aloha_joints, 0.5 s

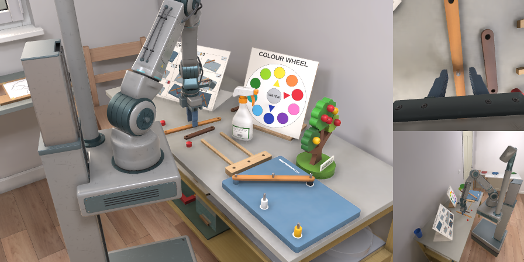R joints -35 37 20 124 -32 24 71, 312 324 27, 0 0 -100, 16 -99 0, 40. Torso joints 448. Camera 2 -1087 852, 19 83 -52, 97 -25 -4
[-0.606, 0.647, 0.357, 2.164, -0.551, 0.415, 1.244, 0.36, 0.448]

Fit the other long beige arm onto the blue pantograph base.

[-0.627, 0.676, 0.331, 2.159, -0.569, 0.387, 1.255, 0.36, 0.448]
